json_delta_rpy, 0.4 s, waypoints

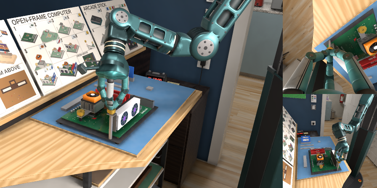R 496 109 144, 1 1 -100, -11 -99 -1, 0, tips 0 -7 152, 6 3 152, -6 4 152. Base. Camera 478 946 563, -8 -91 -41, -100 5 7

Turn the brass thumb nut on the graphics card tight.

{"arm": {"position": {"x": -0.9, "y": -0.1, "z": -13.2}, "rotation": {"roll": -0.4, "pitch": 0.3, "yaw": -43.0}, "grip": 0.09, "thumb": {"thumb_x": 0.0, "thumb_y": 17.2, "thumb_z": -9.7}, "index": {"index_x": -20.8, "index_y": -11.9, "index_z": -14.7}, "middle": {"middle_x": 20.7, "middle_y": -11.8, "middle_z": -14.8}}, "base": {"forward": 0.1, "left": 0.0, "turn_left": 0.0}}
